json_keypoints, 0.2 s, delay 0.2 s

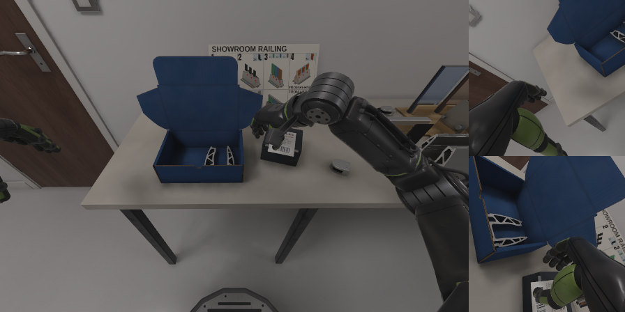R 490 -89 122, 23 -10 -97, 75 66 11, 45, tips 15 16 124, 21 77 125, 4 77 125, -12 77 122, -28 79 109. L 325 389 187, 0 0 -100, -100 0 0, 96, tips 15 12 123, 21 -106 124, 4 -106 125, -13 -107 122, -28 -104 102. Base. Head 0 45. Camera 102 2 445, 71 0 -71, 0 -100 0
{"right": {"points": [462.7, -77.2, 237.7, 466.1, -110.4, 117.9, 514.8, -67.4, 125.2], "thumb": [14.7, 16.3, 124.2], "index": [20.9, 76.7, 125.1], "middle": [4.0, 76.8, 125.2], "ring": [-12.2, 77.3, 121.6], "little": [-27.9, 79.2, 109.0]}, "left": {"points": [325.4, 389.6, 306.9, 267.3, 389.3, 186.9, 383.3, 389.3, 186.8], "thumb": [15.0, 12.0, 123.1], "index": [21.1, -105.6, 124.2], "middle": [4.0, -106.2, 125.3], "ring": [-12.6, -106.9, 121.5], "little": [-28.2, -104.4, 102.2]}, "base": [0.0, 0.0, 0.000], "head": [0.001, 0.785]}

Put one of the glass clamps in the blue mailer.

{"right": {"points": [468.6, -144.0, 234.9, 458.7, -169.1, 113.5, 517.6, -141.5, 120.6], "thumb": [14.7, 16.5, 124.3], "index": [20.9, 77.5, 125.3], "middle": [4.0, 76.7, 125.2], "ring": [-12.2, 77.4, 121.6], "little": [-27.8, 78.5, 109.1]}, "left": {"points": [325.3, 389.4, 306.8, 267.3, 389.3, 186.9, 383.3, 389.3, 186.8]}, "base": [-0.1, 0.1, 0.000]}
